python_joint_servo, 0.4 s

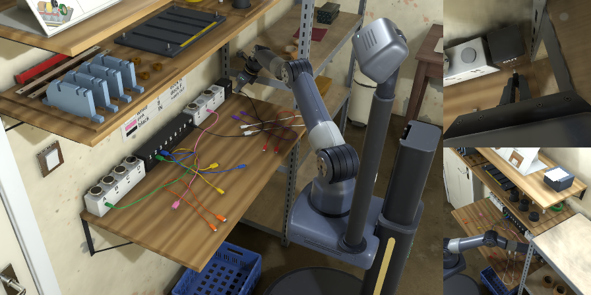R joints 42 68 30 21 62 -48, 653 -440 973, 48 0 -88, -1 -100 -1, 11. Torso joints 528. Base. Camera -216 1256 2085, 39 -69 -60, -88 -48 -1
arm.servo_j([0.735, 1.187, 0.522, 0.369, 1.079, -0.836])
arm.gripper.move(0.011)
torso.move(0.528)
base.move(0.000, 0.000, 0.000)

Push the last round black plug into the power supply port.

arm.servo_j([0.725, 1.216, 0.477, 0.360, 1.088, -0.817])
arm.gripper.move(0.000)
